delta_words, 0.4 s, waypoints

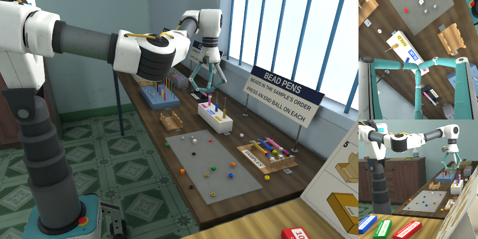R 114 393 961, 0 100 0, -71 0 70, 6, tips 0 -8 166, 6 4 167, -11 6 167. Base. Camera 506, 0 46 89, 100 0 0

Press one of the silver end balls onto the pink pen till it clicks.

R right 18 up 27 away 54 ccw 6 close 6t500501500i496498498m504498498 B500500500
